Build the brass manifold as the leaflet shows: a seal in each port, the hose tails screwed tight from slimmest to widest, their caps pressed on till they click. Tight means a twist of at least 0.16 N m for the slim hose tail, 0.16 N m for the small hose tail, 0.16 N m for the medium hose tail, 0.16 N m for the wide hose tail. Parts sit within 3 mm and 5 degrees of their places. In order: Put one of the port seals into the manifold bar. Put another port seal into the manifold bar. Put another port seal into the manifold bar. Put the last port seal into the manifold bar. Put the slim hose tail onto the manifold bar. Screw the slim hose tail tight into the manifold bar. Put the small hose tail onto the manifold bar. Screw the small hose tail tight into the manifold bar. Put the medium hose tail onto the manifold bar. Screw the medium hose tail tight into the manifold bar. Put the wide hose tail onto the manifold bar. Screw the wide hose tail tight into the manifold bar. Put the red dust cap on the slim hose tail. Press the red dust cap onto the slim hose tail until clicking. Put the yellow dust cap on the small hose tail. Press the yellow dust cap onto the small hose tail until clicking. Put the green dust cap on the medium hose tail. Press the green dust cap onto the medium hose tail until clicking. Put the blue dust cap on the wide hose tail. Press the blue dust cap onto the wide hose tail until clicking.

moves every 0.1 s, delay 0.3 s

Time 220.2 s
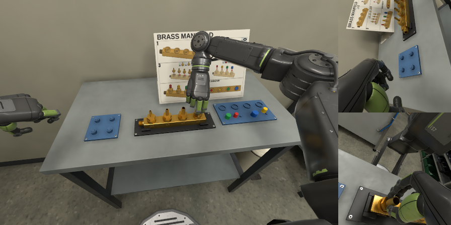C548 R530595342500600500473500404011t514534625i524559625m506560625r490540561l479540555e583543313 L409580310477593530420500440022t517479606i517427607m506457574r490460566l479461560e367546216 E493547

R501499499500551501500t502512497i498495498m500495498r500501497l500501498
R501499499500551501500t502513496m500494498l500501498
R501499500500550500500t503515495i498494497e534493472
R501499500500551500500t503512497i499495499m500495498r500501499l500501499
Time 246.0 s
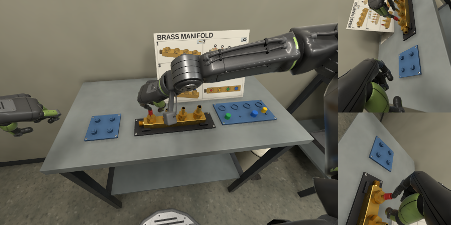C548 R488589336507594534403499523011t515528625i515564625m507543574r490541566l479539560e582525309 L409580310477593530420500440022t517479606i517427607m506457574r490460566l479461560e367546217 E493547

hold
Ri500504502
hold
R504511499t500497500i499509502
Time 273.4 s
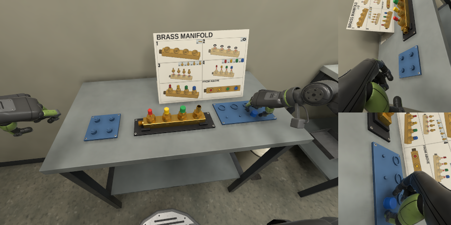C548 R594609350520593529417501555017t515524624i515569626m506544574r490540566l478539560e632552255 L409580310477593530420500440022t517479606i517427607m506457574r490460566l479461560e367546217 E493547

Rt500499500i499500500
Rt501504499i501497499
Rt501509498i501493497m500500497r500500497l501501498
Rt501512497i502490497
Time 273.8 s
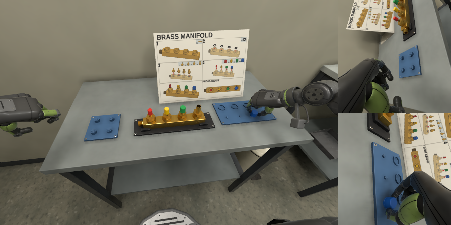C548 R594609350520593529417500555012t515527625i515564626m506544574r490540566l478539560e632552255 L409580310477593530420500440022t517479606i517427607m506457574r490460566l479461560e367546217 E493547

Rm500500497l501501497
R500495500t501512497i502490497m500500497r500500497
R500487500t501511497m500500497l500500498
R499475500500499500500m500500497r500500497l500500498
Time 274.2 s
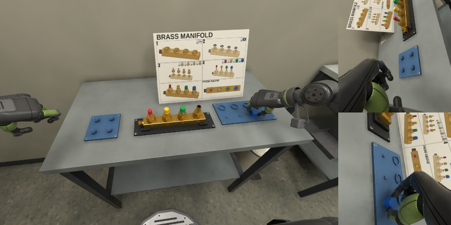C548 R594609350520593529417501555010t515528624i516563625m506544571r490541563l479540558e632552255 L409580310477593530420500440022t517479606i517427607m506457574r490460566l479461560e367546217 E493547

R499464499500498500500m500500497r499500497l500500498
R494457498500497500500
R485453497500496500500i501489497m500500497r500501497l500501498
R471460496499495500500
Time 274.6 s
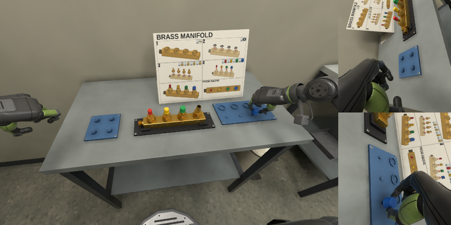C548 R594602350520593530416500554010t515529624i516563625m507544568r491540560l479540555e632552255 L409580310477593530420499440022t517479606i517427607m506457574r490460566l479461560e367546217 E493547

R458473495499493500500m500500497r500501498l500501498e494487516
R450487494500493500500
R447494494500493500500
R447499493499492500500t502510498m500501499r500502499l500501499
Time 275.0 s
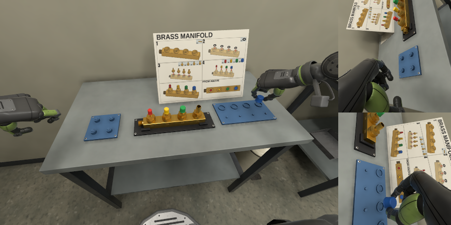C548 R584585349517594530413500549010t515529624i516563625m507544565r490541557l478541553e631548260 L409580310477593530420499440022t517479606i517427607m506457574r490460566l479461560e367546217 E493547

R447499492500492501500
R446500492500492501500e486484527
R447500493500493501500e483482529
R450501493500493500500e480483530
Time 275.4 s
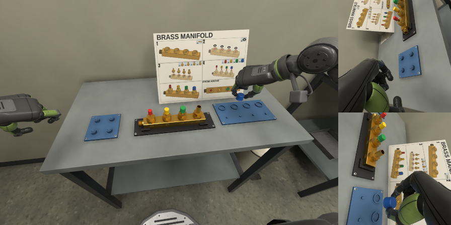C548 R562583346514594532408501538010t515528624i516563625m507545563r490542556l478542551e627543270 L409580310477593530420499440022t517479606i517427607m506457574r490460566l479461560e367546217 E493547

R454503493500493500500
R464504495500494501500
R476505496500496501500
R488504498
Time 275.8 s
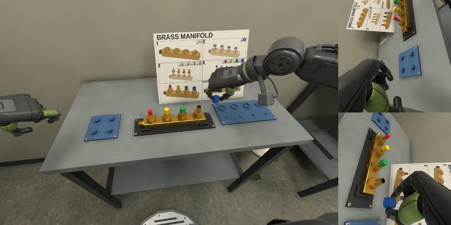C548 R539583344510594533404501528010t515528624i516562625m507545562r490543556l478542551e619536283 L409581310477593530420500440022t517479606i517427607m506457574r490460566l479461560e367546217 E493547

R496502498
hold
hold
hold
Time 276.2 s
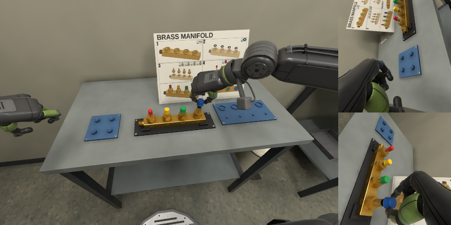C548 R529585343508594533403500523010t515528624i516562625m507545562r490543556l478542551e616535287 L409581310477593530420500440022t517479606i517427607m506457574r490460566l479461560e367546217 E493547

hold
hold
R502499499
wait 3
R501505500
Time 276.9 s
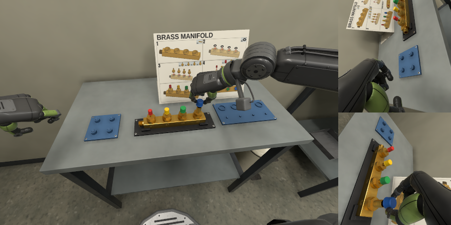C548 R530585342508594533403500523010t515528624i516562625m507545562r490543556l478542551e616535287 L409581310477593530420500440022t517479606i517427607m506457574r490460566l479461560e367546217 E493547

R501511501
R500512500
R500511499
R500509499
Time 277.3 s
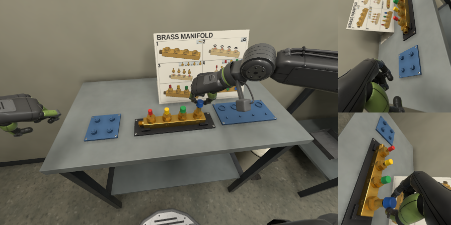C548 R530588343508594533403500523010t515528624i516562625m507545562r490543556l478542551e616536287 L409581310477593530420500440022t517479606i517427607m506457574r490460566l479461560e367546217 E493547

R501506499
R501503499
hold
hold
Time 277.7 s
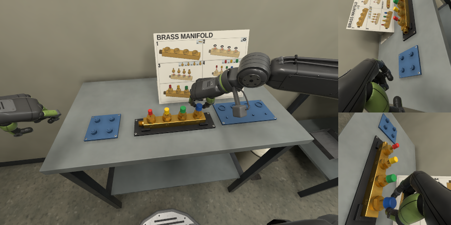C548 R530592343508594533403500523011t515528624i516562625m507545562r490543556l478542551e616538288 L409581310477593530420500440022t517479606i517427607m506457574r490460566l479461560e367546217 E493547

Rt501509498i500493498
Rt500503499i500498499
Rt500499500i500501500
Rt500497500i500503500
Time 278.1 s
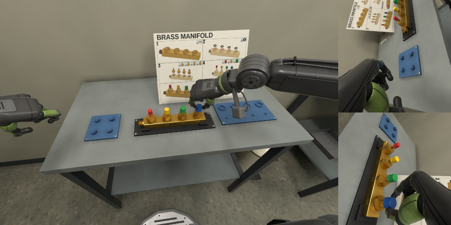C548 R530592343508594533403500523011t515528624i516562625m507545562r490543556l478542551e616538288 L409581310477593530420500440022t517479606i517427607m506457574r490460566l479461560e367546217 E493547

Rt500495500i500504500
hold
Rt500498500i500504500m500499503r500498502l500499502
Rm500499506r500499504l500499503
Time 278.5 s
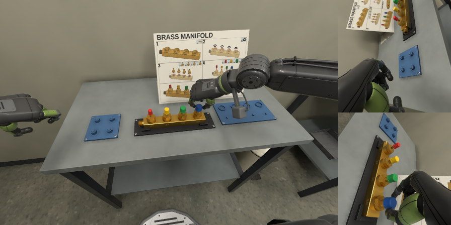C548 R530592343508594533403500523015t515525624i515566625m507545562r490543556l478542551e616538288 L409581310477593530420500440022t517479606i517427607m506457574r490460566l479461560e367546217 E493547

Rr500497504l501498505
R501493500m500500506r500499506l501499503
R501488499t500501500m500500506r500499503l501498504
R503485498m500500502r500500502
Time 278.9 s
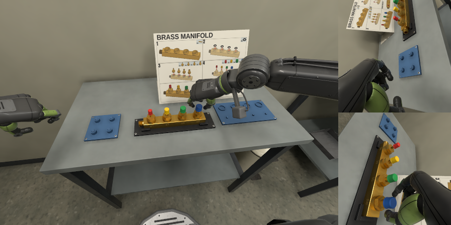C548 R530592343508594533403500523019t515523624i515569625m507544567r490541559l478541554e616538288 L409581310477593530420500440022t517479606i517427607m506457574r490460566l479461560e367546217 E493547

R505486498m500500502r500500502l500499503
R510491497m500500502
R513496495r500500502
R512502495r500500502
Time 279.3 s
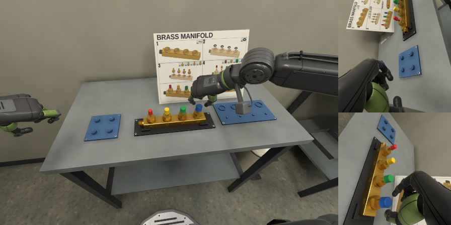C548 R531587342508594533403500523018t515524624i515570625m507544572r490540563l479539558e617537286 L409581310477593530420500440022t517479606i517427607m506457574r490460566l479461560e367546217 E493547

R508506497
R505507498e503500496
R502506499500499500500
R500506500
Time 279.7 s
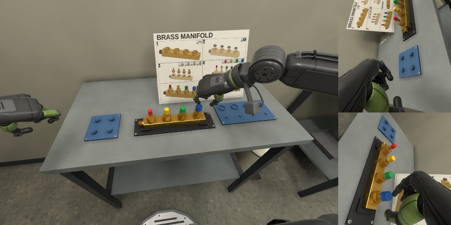C548 R535588341508594533403500523018t515524624i515570625m507544574r490540566l478539559e620539283 L409580310477593530420500440022t517479606i517427607m506457574r490460566l479461560e367546217 E493547

R501509500
R502511500i500502501
R502512500
R502512500
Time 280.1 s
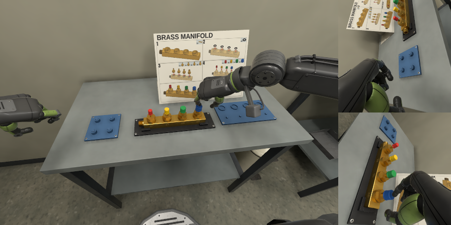C548 R535589341507594535403499522017t515524624i515568624m507544574r490540566l478539559e620539283 L409581310477593530420500440022t517479606i517427607m506457574r490460566l479461560e367546217 E493547

Ri500504502
Ri500505502
Ri500506502
R503510500t500495500i501512501
R503502500t500486500i501524501
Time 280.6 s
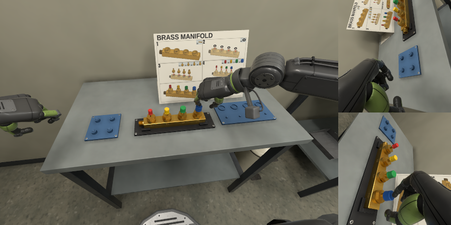C548 R535589341506593535403498522016t515524624i515567625m507544574r490540566l478539559e620539283 L409581310477593530420500440022t517479606i517427607m506457574r490460566l479461560e367546218 E493547

R503490500i502527500
R506473498499502499500i502525499
R514460493500503499500i500503499
R526463485500505499500i499492500
R537472480500507499500t500499500
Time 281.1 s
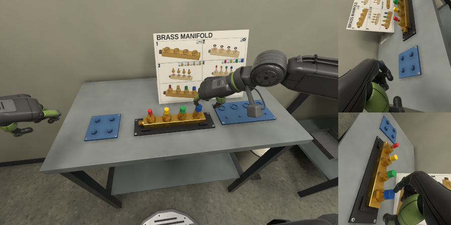C548 R536586340507594533403499523041t515512624i516591626m507544574r490540566l478539559e621538281 L409581310477593530420499440022t517479606i517427607m506457574r490460566l479461560e367546217 E493547

R543479478501508500500i499494500
R543483478501508500500
R540485480500507499500
R534486483500506499500
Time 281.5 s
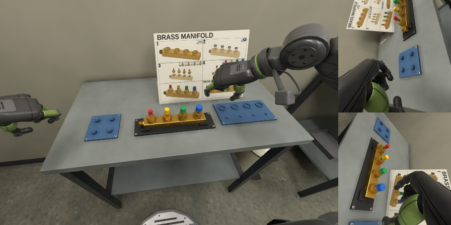C548 R548572334511594533405500531041t515509624i515586625m507544574r490540566l478539559e628541268 L409581310477593530420500440022t517479606i517427607m506457574r490460566l479461560e367546217 E493547

R525489488500505499500
R517493492499504500500
R508497496
R503499499
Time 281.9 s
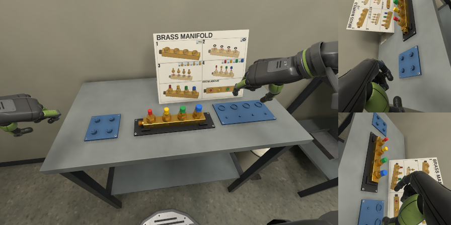C548 R564566326514593534408499540040t515509624i515585625m507544574r490540566l478539559e632548255 L409580310477593530420500440022t517479606i517427607m506457574r490460566l479461560e367546217 E493547

hold
hold
hold
hold
hold
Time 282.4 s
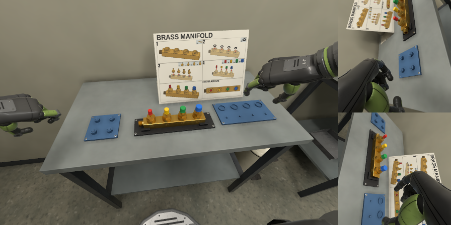C548 R568565324515594532410500543040t515509624i515585625m507544574r490540566l478539559e632549254 L409580310477593530420500440022t517479606i517427607m506457574r490460566l479461560e367546217 E493547

hold
R499499501
hold
R500500500
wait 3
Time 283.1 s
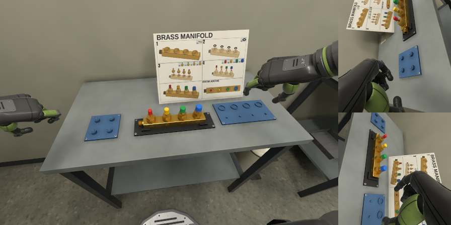C548 R567565325515594532409500543040t515509624i515585625m507544574r490540566l478539559e632549254 L409580310477593530420500440022t517479606i517427607m506457574r490460566l479461560e367546217 E493547

R500499500
hold
hold
hold
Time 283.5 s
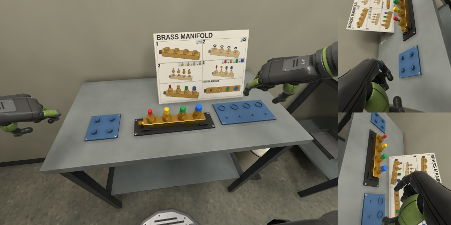C548 R567565325515594532409500543040t515509624i515585625m507544574r490540566l478539559e632549254 L409580310477593530420500440022t517479606i517427607m506457574r490460566l479461560e367546217 E493547

hold
hold
hold
hold
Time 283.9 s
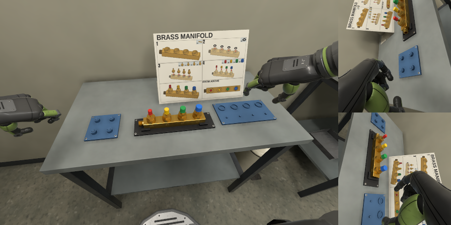C548 R567565325515594532410500543040t515509624i515585625m507544574r490540566l478539559e632549254 L409580310477593530420500440022t517479606i517427607m506457574r490460566l479461560e367546217 E493547

done
